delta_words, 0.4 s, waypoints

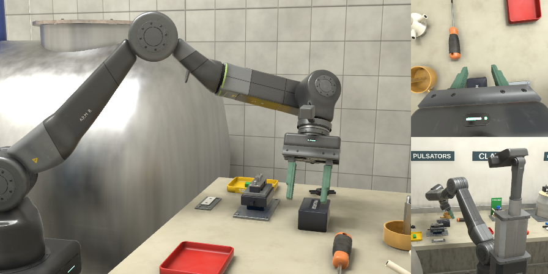R 200 285 923, -17 89 -43, -95 -2 32, 55. Camera 367, 0 18 98, 100 0 0

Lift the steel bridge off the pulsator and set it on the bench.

R left 70 up 41 away 141 tipnear 5 tipleft 1
